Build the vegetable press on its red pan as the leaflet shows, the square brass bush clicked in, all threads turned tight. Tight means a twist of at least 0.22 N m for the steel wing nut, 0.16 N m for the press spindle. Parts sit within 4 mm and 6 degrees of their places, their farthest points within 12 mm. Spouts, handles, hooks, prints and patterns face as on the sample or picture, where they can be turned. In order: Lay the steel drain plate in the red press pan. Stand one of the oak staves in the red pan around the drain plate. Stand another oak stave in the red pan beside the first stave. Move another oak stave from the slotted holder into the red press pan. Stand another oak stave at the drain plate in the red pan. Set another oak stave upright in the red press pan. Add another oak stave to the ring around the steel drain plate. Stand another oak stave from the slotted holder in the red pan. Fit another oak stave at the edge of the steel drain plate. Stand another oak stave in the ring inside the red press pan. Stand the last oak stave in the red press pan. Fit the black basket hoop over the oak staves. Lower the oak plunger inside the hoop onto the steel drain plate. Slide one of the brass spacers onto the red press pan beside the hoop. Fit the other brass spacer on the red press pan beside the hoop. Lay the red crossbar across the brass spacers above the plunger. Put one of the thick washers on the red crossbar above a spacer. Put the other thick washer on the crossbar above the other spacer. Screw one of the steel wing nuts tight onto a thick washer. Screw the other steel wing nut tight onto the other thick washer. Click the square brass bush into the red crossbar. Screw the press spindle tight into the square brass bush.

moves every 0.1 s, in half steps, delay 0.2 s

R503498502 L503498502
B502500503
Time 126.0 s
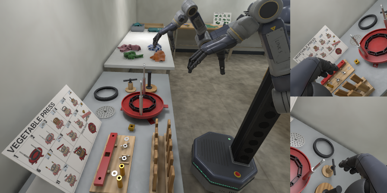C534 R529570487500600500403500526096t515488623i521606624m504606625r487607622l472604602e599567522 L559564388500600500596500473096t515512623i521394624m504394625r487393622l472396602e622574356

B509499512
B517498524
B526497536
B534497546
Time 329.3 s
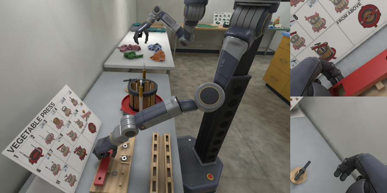C534 R494579549500600500405500469046t515516624i524577625m507577625r490540566l478539560e579574554 L458660363500600500600500493038t515480624i524427625m506426625r490460566l478461560e555577359

L503502499t500501500i499499500m500504500
Lt500495499i499502500m500501500
L503500499t501486497i499506499m500504499r500500497l501499498
Lt502477494i499511498m500508497
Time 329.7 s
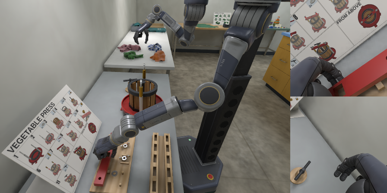C534 R494579549500600500405500469046t515516624i524577625m507577625r490540566l478539560e579574554 L458661363500600500600500493034t515478625i524429625m506430625r490460566l478461560e554577359

Lt502477493i499511497m500510496r500500497l501499497
L503490499t502477494i499512497m500511497r500500497l501500497
L502476501m500511497r500500497
L501464506r500500497l500500498
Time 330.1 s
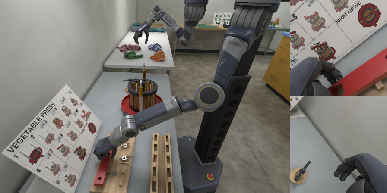C534 R494579549500600500405500469046t515516624i524577625m507577625r490540566l478539560e579574554 L458661363500600500600500493031t515476624i524430625m506430625r490460564l479460557e555577359

L503458514r500500497l500500498
L509446530
L512430547t502478493i498512497r500499497l500499498e521498483
L515418560e518498483
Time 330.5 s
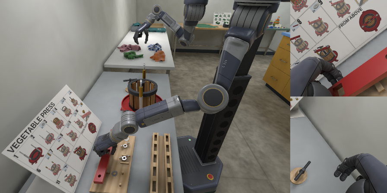C534 R494579549500600500405500469046t515516624i524577625m507577625r490540566l478539560e579574554 L458656364500600500600500493031t515476624i524430625m506430625r490460560l479460554e557577357

L517414569
L516414573m499511496r500499499l500499498
L517416576
L519420580
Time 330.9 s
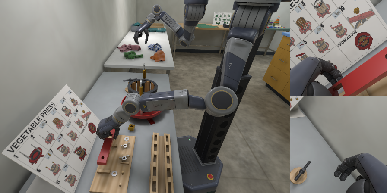C534 R494579549500600500405500469046t515516624i524577625m507577625r490540566l478539560e579574554 L461640376500600500600500494031t516475624i524430625m506430625r490459558l478459552e563578354

L521422581r499499499e480492506
L520424583e470488506
L522426584e465488510
L525430586e460488517
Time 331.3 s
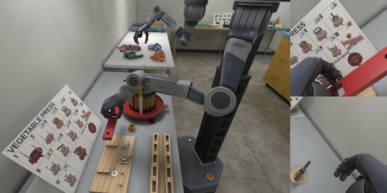C534 R494579549500600500405500469046t515516624i524577625m507577625r490540566l478539560e579574554 L465623393500600500600500494031t516475624i523430625m506430625r490458557l478459551e561578355

L525432586e455486521
L527434587e450484525
L531436587e447482530
L535440588e448480535
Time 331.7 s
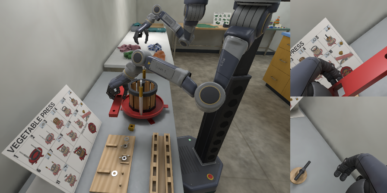C534 R494579549500600500405500469046t515516624i524577625m507577625r490540566l478539560e579574554 L469609412500600500600500494031t516475624i523430625m506430625r490458556l478458551e553575358

L538444587e448480542
L545450587e450480546
L552454585e454482551
L556460578e460484553
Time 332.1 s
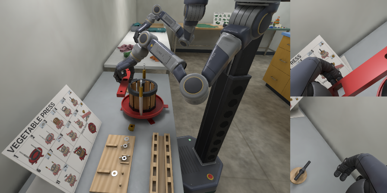C534 R494579549500600500405500469046t515516624i524577625m507577625r490540566l478539560e579574554 L476596431500600500600500494031t516475624i523430625m506430625r490458556l478458551e543572366

L558470572e468488553
L556478561e477490549
L552484549e484494542
L542490535e488496533
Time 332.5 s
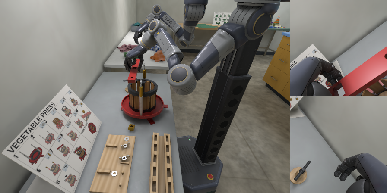C534 R494579549500600500405500469046t515516624i524577625m507577625r490540566l478539560e579574554 L488589449500600500600500494031t516475624i523430625m506430625r490458556l478458551e534569377

L531498523
L518504512
L509510504
L504508498
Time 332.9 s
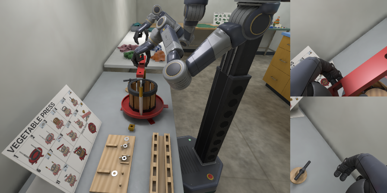C534 R494579549500600500405500469046t515516624i524577625m507577625r490540566l478539560e579574554 L497587458500600500600500494031t516475624i523430625m506430625r490458556l478458551e532569385

L502502497
hold
hold
hold
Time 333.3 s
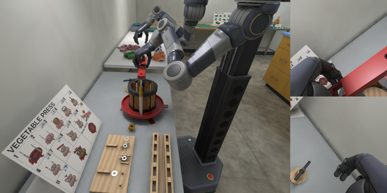C534 R494579549500600500405500469046t515516624i524577625m507577625r490540566l478539560e579574554 L497589458500600500600500494031t516475624i523430625m506430625r490458556l478458551e533569385

hold
hold
Lt501478494r500499499
L505496496
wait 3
L503496499498500499500
L503498499497502501500
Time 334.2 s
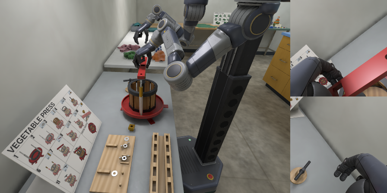C534 R494579549500600500405500469046t515516624i524577625m507577625r490540566l478539560e579574554 L498589458500600500600500493031t515476624i523430625m506430625r490457556l478458551e533570384

L503500499
L504504498499500502500
L502506497
L501508498
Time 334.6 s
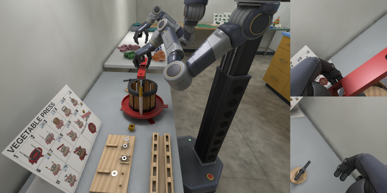C534 R494579549500600500405500469046t515516624i524577625m507577625r490540566l478539560e579574554 L498590458500600499600500493031t515476624i523430625m506430625r490457556l478458551e533569385

L503508499
L504508498
L504506498
L504506498
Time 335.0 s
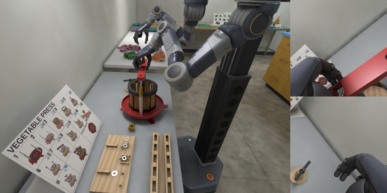C534 R494579549500600500405500469046t515516624i524577625m507577625r490540566l478539560e579574554 L497593458499600499600500493031t515476624i523430625m506430625r490457556l478458551e534571384

L503506499
L503506499
L504506498
L502508497
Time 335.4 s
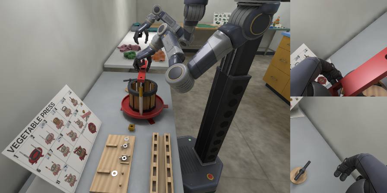C534 R494579549500600500405500469046t515516624i524577625m507577625r490540566l478539560e579574554 L498595458499600499600500493031t515476624i523430625m506430625r490457556l478458551e535572384

L502508497m500512495
L503506499
L503506499
L504506498
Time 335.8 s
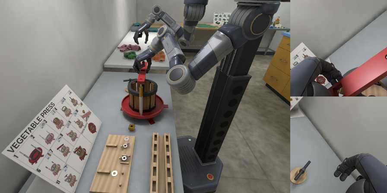C534 R494579549500600500405500469046t515516624i524577625m507577625r490540566l478539560e579574554 L498598458499600499600500493031t515476624i523430625m506430625r490457556l478458551e536573383

L502506497
L503508499
L503508499e501498496
L504506498e501498496
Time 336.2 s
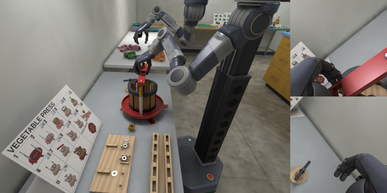C534 R494579549500600500405500469046t515516624i524577625m507577625r490540566l478539560e579574554 L497600458499600499600500493031t515476624i523430625m506430625r490457556l478458551e537574383

L504506498e502500497
L504508498e503504499
L504510498e503504499
L503494499500500500500
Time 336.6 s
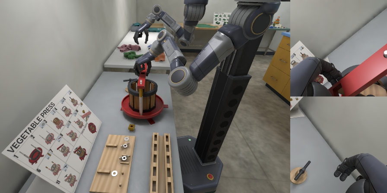C534 R494579549500600500405500469046t515516624i524577625m507577625r490540566l478539560e579574554 L497602458499600499600501493031t515476624i523430625m506430625r490457556l478458551e538574382

L503486499
hold
hold
hold
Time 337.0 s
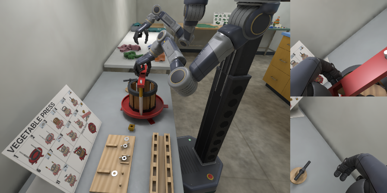C534 R494579549500600500405500469046t515516624i524577625m507577625r490540566l478539560e579574554 L497602458499600499600501493031t515476624i523430625m506430625r490457556l478458551e538574383

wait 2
L504500498498500499500
L502504497
L503506499499502497500
hold
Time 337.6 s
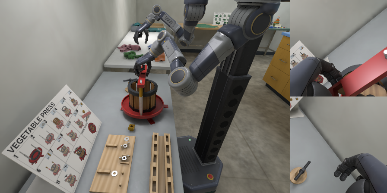C534 R494579549500600500405500469046t515516624i524577625m507577625r490540566l478539560e579574554 L497603458500600498600500493031t515476624i523430625m506430625r490457556l478458551e538574383

L504498498
hold
hold
L504498498t501484496i500508498m500508497
L504496498t500495499i500502499m500502499
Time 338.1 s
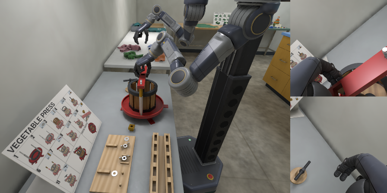C534 R494579549500600500405500469046t515516624i524577625m507577625r490540566l478539560e579574554 L497604458501600498600499492031t515476624i523430625m506430625r490457556l478458551e538575383

L504494498t500501500i500499500m500499500
Lt500502500i499498500m500498500
L503494499t500503500i499497500m500497500
L501492498t500505500i500496500m500496500r500500501
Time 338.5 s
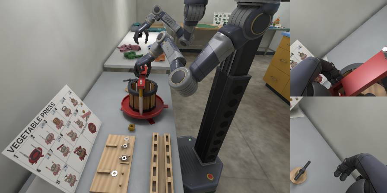C534 R494579549500600500405500469046t515516624i524577625m507577625r490540566l478539560e579574554 L498604458501600498600499492034t516477625i524429625m506429625r490457556l478458551e538575383

L501478498t500506500i500494500m500494500r500501502l500501501
L504460498i501497500m500497500r500502506l501502505
L504454498r500501504l500501504
L503458499r500503505l501501506
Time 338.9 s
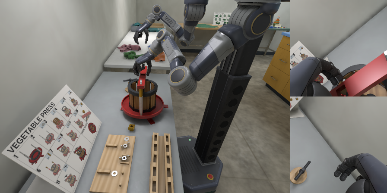C534 R494579549500600500405500469046t515516624i524577625m507577625r490540566l478539560e579574554 L498600458501600498600499492044t515482625i523423625m506423625r490458557l478459551e537574383

L503474499r500502504
Ll501501504
Lr500500502l500500502
Lr500499502
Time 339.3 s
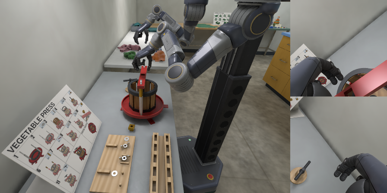C534 R494579549500600500405500469046t515516624i524577625m507577625r490540566l478539560e579574554 L498593458501600498600499492046t515484625i524423625m506423625r490461563l479461558e534571385

Ll500500501
Lt500503500i499496501m500504499
Lt499511501i496486502m499520488
Lt499521500i494477500m499528472
Lt500524498i494477497m500528457
Lt500518497i494485496m501514463
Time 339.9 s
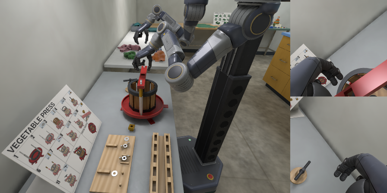C534 R494579549500600500405500469046t515516624i524577625m507577625r490540566l478539560e579574554 L498593458501600498600499492049t515487625i523418627m506429622r490460566l478461560e534571385

Lm501505481
Lt500504499i498498499m500502493
Lm500500496
hold
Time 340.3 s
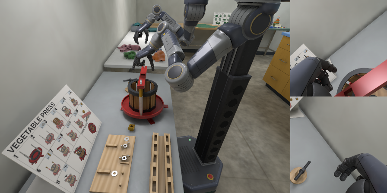C534 R494579549500600500405500469046t515516624i524577625m507577625r490540566l478539560e579574554 L498593458501600498600499492070t515511623i515395624m506456578r490460566l478461560e534571385

Lm500499498
hold
L502498497t500494502i500506502
L491498489502500501500t500484502i500517500e499494487
L474498478502502501500t500483499i500518497
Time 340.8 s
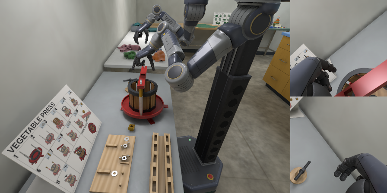C534 R494579549500600500405500469046t515516624i524577625m507577625r490540566l478539560e579574554 L498593458501600498600499492072t515512623i515395623m506456574r490460566l478461560e534571385

L454500460503506499500t500488497i500513493
L438502445506508499500t500492492i501512484
L431510433506508499500t501490485i501511486
L431518426506508502500t501490486i501510491e525500444
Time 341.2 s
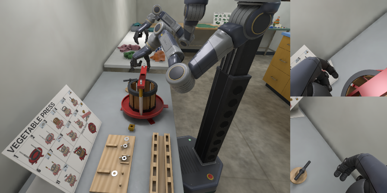C534 R494579549500600500405500469046t515516624i524577625m507577625r490540566l478539560e579574554 L492593454501600499599499490045t515495623i515414621m506456574r490460566l478461560e535570380

L441530423506510502500t501489489i500502497
L450542419507510500500t500496496i500504500
L465554419506510499500t500497499
L477562422504508501500i500501500
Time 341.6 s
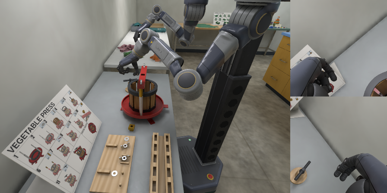C534 R494579549500600500405500469046t515516624i524577625m507577625r490540566l478539560e579574554 L477597439501600503599499483028t516484608i516426608m506456574r490460566l478461560e541571368

L491570427504508501500t501495499i501504498m500500498r500500499l501500499
L500576428504508501500t500498500i500501500m500501500r500500501l501500500e557522475
L505580431504506501500t500497499i501506499m500500499r500500499l500500499e555520479
L510580434504506501500t500499500i500499501m500500501r500500501l500500501
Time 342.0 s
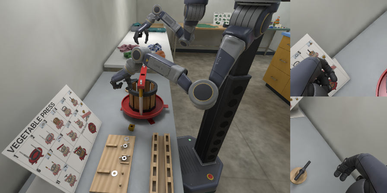C534 R494579549500600500405500469046t515516624i524577625m507577625r490540566l478539560e579574554 L471611422502600507597499476023t516480607i517428608m506456574r490460566l479461560e552576361

L515582438503506499500
L516582439503506499500
L516578446503504499500
L516572451503504499500t500501500
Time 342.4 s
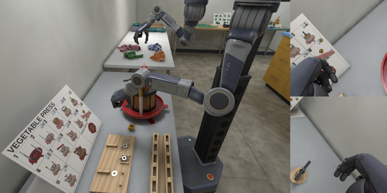C534 R494579549500600500405500469046t515516624i524577625m507577625r490540566l478539560e579574554 L472629408503599510596500472019t516477606i517430608m506456574r490460566l479461560e564581357

L515564459l500500499e517502497
L514556464
L512546472
L509538479500502500500
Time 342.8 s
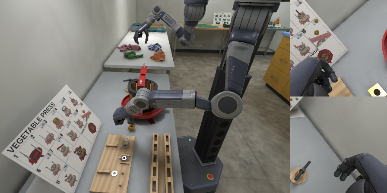C534 R494579549500600500405500469046t515516624i524577625m507577625r490540566l478539560e579574554 L475645398504599512595500469020t516478606i517429608m506456574r490460566l479461560e570583357

L507526486
L504516491
L503508495
hold
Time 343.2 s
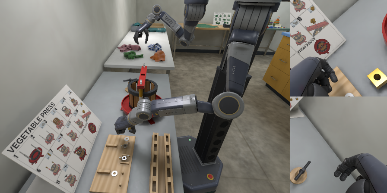C534 R494579549500600500405500469046t515516624i524577625m507577625r490540566l478539560e579574554 L477654392504599511595500468020t516478606i517429608m506456574r490460566l478461559e572584358

hold
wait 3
L500500500
hold
hold
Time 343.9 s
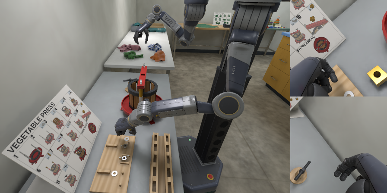C534 R494579549500600500405500469046t515516624i524577625m507577625r490540566l478539560e579574554 L477655392504599511595500468020t516478606i517429608m506456574r490460566l478461559e572584358

L503514499
L503530499
L502540501
L500542500
